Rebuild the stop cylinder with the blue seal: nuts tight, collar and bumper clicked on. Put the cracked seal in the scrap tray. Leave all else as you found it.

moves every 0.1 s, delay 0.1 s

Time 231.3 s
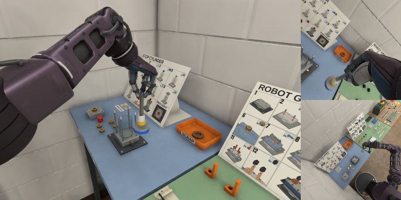C526 R493550366497600498583503555002t512528604i521542605m504545605r492536547l482535543e452528291

R477484548498500503500e515459534
R476490549498500503500e513464537
R477495549498499503500e511468540
R480499543498499503500e507471537
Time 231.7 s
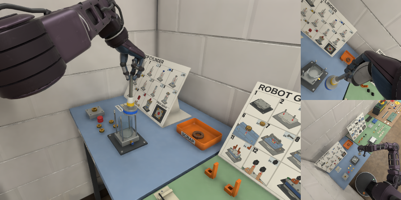C526 R484545384493600495583508555002t512528604i521542605m504545605r491536547l482535543e458513305

R484502536498500504500e504476533
R489507527498500505500e503484528
R494512519497500505500e502489522
R500517513496500506500e502493519
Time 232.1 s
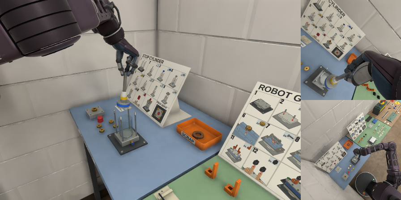C526 R478547397487599492582515555003t512528604i521542605m504545605r491536547l482535543e460503319

R503521510496500507500e501495517
R504522507496500507500e501497516
R504520505496500506500e501497514
R504515504497500505500e501498512
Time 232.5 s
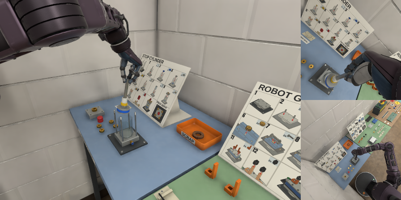C526 R479555401478597486580526553003t512528604i521542605m504545605r491536547l482535543e461501326

R502511503498500504500
R501506501498500502500
hold
R499500501
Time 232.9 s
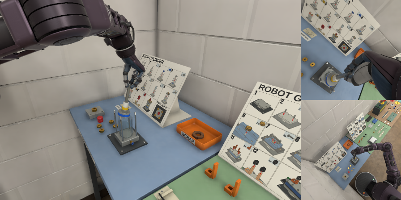C526 R481560401474595482579532553003t512528604i521542605m504545605r491536547l482535543e461501330

R498499501500500500500
hold
hold
R499499500
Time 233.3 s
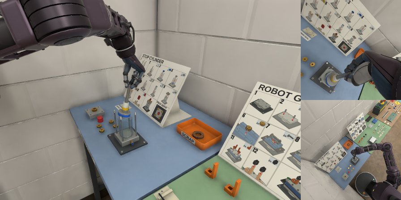C526 R481560402474595482579532553003t512528604i521542605m504545605r491536547l482535543e461501331

hold
hold
hold
hold
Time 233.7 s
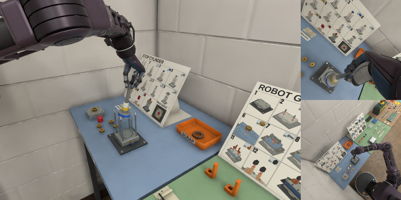C526 R481560402474595482579532553003t512528604i521542605m504545605r491536547l482535543e461501331

hold
R497498500
hold
hold
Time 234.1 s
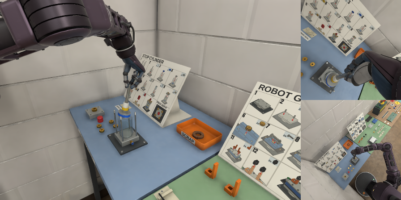C526 R480560401474595482579532553003t512528604i521542605m504545605r491536547l482535543e461501330

hold
R501502502
R502504504
R502505504
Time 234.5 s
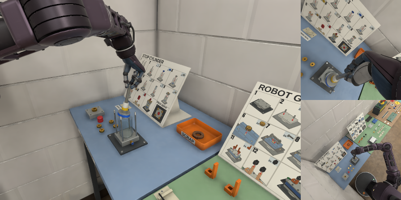C526 R481561402474595482579532553003t512528604i521542605m504545605r491536547l482535543e461501331

R500504502
R498504500
R498503500
hold
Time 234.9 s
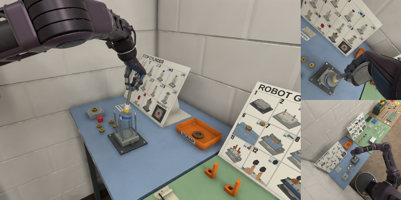C526 R481563402474595482579532553003t512528604i521542605m504545605r491536547l482535543e462502332

hold
hold
hold
R498499501501501499500
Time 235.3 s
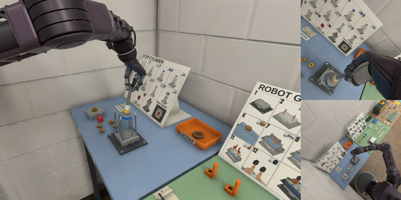C526 R481563403474595482579532553003t512528604i521542605m504545605r491536547l482535543e462503332

R497500500502501498500
R496501499502500497500
R495502498502500497500
R495502498502500496500
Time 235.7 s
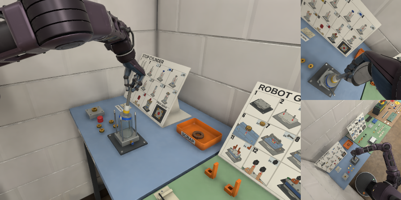C526 R481564402476596485580528553003t512528604i521542605m504545605r491536547l482535543e462503331

R495502498503500496500
R494501498503500495500
R493502497503500494500
R491502496504500493500
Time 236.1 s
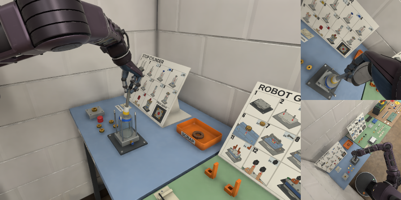C526 R479565402482598489582521554003t512528604i521542605m504545605r491536547l482535543e462503328

R489504494505500492500t503513496i497493497e498500486
R488506493506500491500e498501486
R488509494506500491500
R489511495505500492500
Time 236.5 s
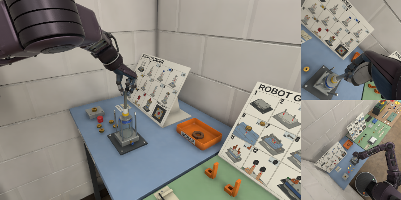C526 R476566399494600496583508555003t513528604i520543606m504544605r491536547l482535543e461503323

R492516497503500495500
R496519499
R498520500
R499519501
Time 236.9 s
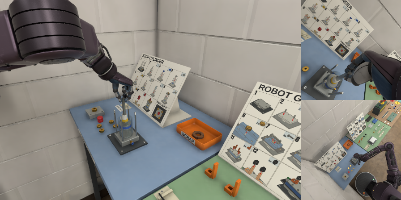C526 R474573398499600500584501555003t513528604i520543606m504545605r491536547l482535543e462507321

R499516501
R498512500
R498508500
R498504500t501513496
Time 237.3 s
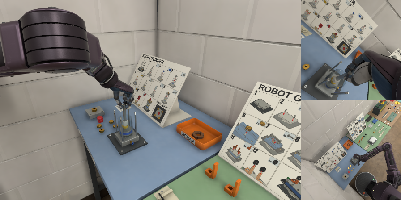C526 R474580398499600500584501555003t513528604i520543606m504545605r491536547l482535543e463511322

hold
hold
R499500501
Re500498500
hold
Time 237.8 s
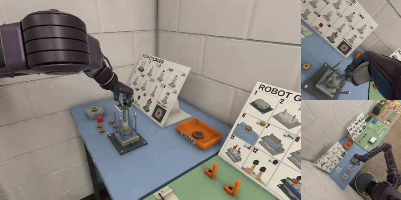C526 R474580398499600500584501555003t513528604i520543606m504545605r491536547l482535543e463512322

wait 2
R499500500t500507498i499496498m500497498
Rt500501500i500499500m500499500
Rt500498500i500502500m500502500
Rt500496500i500504500m500505500
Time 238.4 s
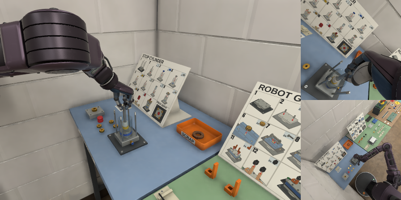C526 R474580398499600500584501555004t513528605i520544606m504545605r491536547l482535543e463512322

Rt500490500i500513499m500513500r500500501l500500501
Rt500477499i501530498m500526500r500497503l501497503
Rt500470500i500540496m500530501r500498505l500499503
Rt500472498i499533498m501532500r500499503l500498505
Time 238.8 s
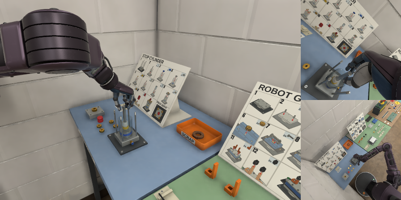C526 R474581398499600500584501555026t513517605i520555606m504558605r491535548l482535544e463512322

Rr500500502
Ri500505500r500500502l500500502
Ri500502500l501500501
Rt500499500r500500502l501500501
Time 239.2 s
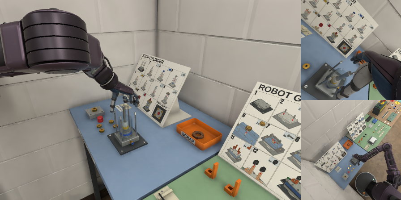C526 R474581398499600500584501555080t513490603i519588604m505589605r491534552l481533548e463512322

Ri500501500
Rr500500502l500500501
Rl500500501
hold
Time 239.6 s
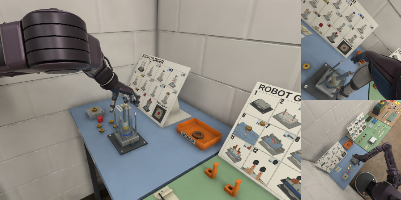C526 R474581398499600500584501555080t513489603i520589604m505590605r491534555l482533550e463512322

R499495501
R498487500
R498481500
R499479501
R499484501
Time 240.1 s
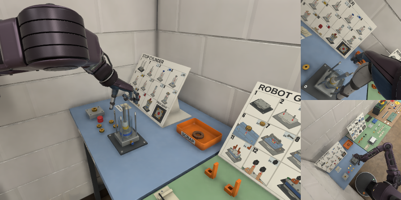C526 R474577398499600500584501555080t513489603i520589604m505590605r491534555l482533550e463510321

R499491501
hold
hold
hold
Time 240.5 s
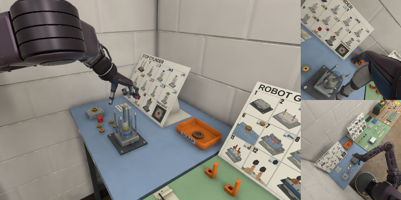C526 R474572398499600500584501555080t513489603i520589604m505590605r491534555l482533550e462508321

hold
hold
R500500500
Re499497500
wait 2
R498499501
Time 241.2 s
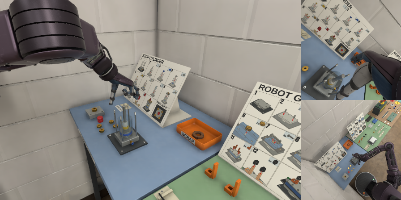C526 R475573398499600500584501555080t513489603i520589604m505590605r491534555l482533550e462507321

hold
R494499506
R487500514
R477500526500500499500
R468500537
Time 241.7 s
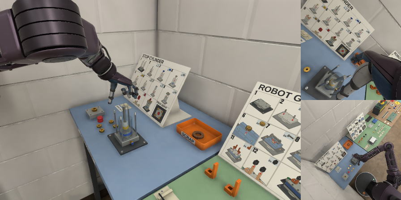C526 R472573400499600500584501555080t513489603i520589604m505590605r491534555l482533550e462507323

R461499544e500493554
R458500545e494488560
R458499545e487482562
R459499545e480480562
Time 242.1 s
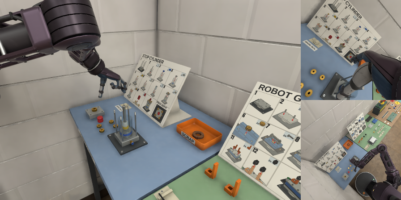C526 R459573416500600500584500555080t513489603i520589604m505590605r491534555l482533550e462504344

R460501545e477487560
R459505545e477498556
R460512543501500500500e478509552
R463521541e481526548
